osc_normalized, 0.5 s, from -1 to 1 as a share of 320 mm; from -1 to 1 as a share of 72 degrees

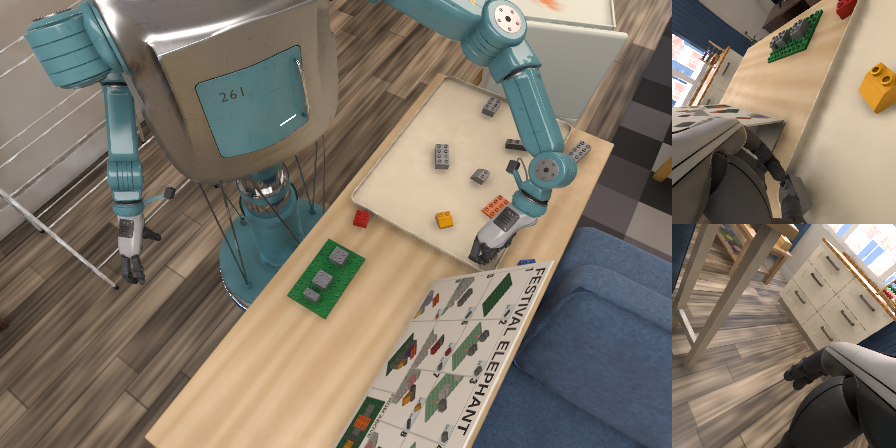R 90 -347 695, 0 0 -100, 77 -64 0, 96, tips 15 -12 123, 21 106 124, 4 106 125. L 537 300 809, 20 1 -98, -5 100 0, 11, tips 17 -28 107, 18 -64 108, 6 -45 63. Base. Camera 754 -171 1658, -46 24 -86, 50 87 -3

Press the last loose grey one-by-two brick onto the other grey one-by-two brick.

[0.000, 0.000, 0.000, 0.000, 0.000, 0.000, -1.00, 0.000, 0.000, 0.000, 0.000, 0.000, 0.000, 0.000, 0.000, 0.000, 0.000, 0.001, 0.084, 0.000, 0.000, 0.000, 1.00, 0.000, 0.000, 0.000, 0.000, 0.004, -0.002, 0.000, 0.000, 0.000, 0.000, 0.000, 0.000]
